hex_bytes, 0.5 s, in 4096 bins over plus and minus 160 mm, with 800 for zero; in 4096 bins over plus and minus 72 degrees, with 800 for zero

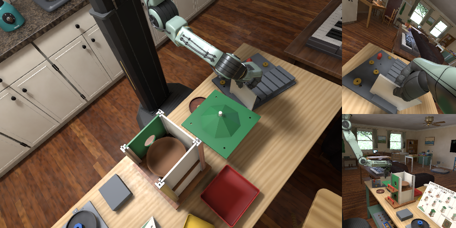R 191 766 585, -3 100 6, 87 -1 49, 1, tips 20 45 149, 28 65 150, 5 65 149, -16 66 146. Base. Camera 915, -15 85 51, 98 18 0

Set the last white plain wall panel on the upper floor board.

7E57DD4B57BF811849FFF7EF7658327F285281C7FE85081D7F2814802800800800
